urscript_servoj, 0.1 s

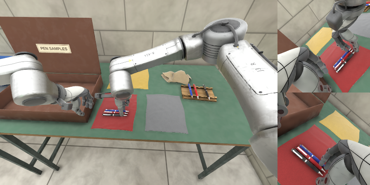R joints 95 33 -91 104 -112 72 -81, 525 30 882, -19 3 -98, 98 -4 -19, 28, tips 15 29 134, 26 73 136, 7 73 135, -11 43 72. L joints 72 76 -67 129 -114 60 -128, 497 180 952, 0 0 -100, -91 42 0, 29, tips 15 -28 134, 25 -73 135, 6 -73 136, -11 -74 131. Torso joints 668. Base. Camera 135 -9 1373, 72 -9 -69, -12 -99 0
servoj([1.6555, 0.5811, -1.5919, 1.8068, -1.9536, 1.2641, -1.4152]) # right
rq_move(186) # right
set_thumb([0.015, 0.029, 0.134]) # right
set_index([0.026, 0.073, 0.136]) # right
set_middle([0.007, 0.073, 0.135]) # right
set_ring([-0.011, 0.043, 0.072]) # right
servoj([1.2531, 1.3334, -1.1607, 2.2493, -1.9964, 1.0553, -2.2373]) # left
rq_move(185) # left
set_thumb([0.015, -0.028, 0.134]) # left
set_index([0.025, -0.073, 0.135]) # left
set_middle([0.006, -0.073, 0.136]) # left
set_ring([-0.011, -0.074, 0.131]) # left
set_torso([0.668])
set_base([0.000, 0.000, 0.0000])

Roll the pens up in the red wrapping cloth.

servoj([1.6780, 0.5859, -1.6268, 1.9204, -2.0475, 1.2819, -1.3123]) # right
set_thumb([0.015, 0.028, 0.134]) # right
servoj([1.2059, 1.2780, -1.1838, 2.2516, -2.0991, 1.0447, -2.1962]) # left
rq_move(186) # left
set_index([0.025, -0.073, 0.136]) # left
